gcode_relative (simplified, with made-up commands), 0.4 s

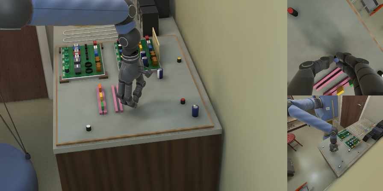R 814 -294 54, 1 -1 -100, -59 -81 0, 4, tips 0 -14 176, 15 11 178, -15 13 178. Base. Camera 877 -1715 1112, -1 81 -59, 100 0 -3

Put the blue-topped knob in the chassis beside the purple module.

G91 G1 X-57.6 Y66.8 Z32.8 A-0.3 B0.6 C0.0 S0.0
M100 (thumb) 0.0 1.2 -0.5
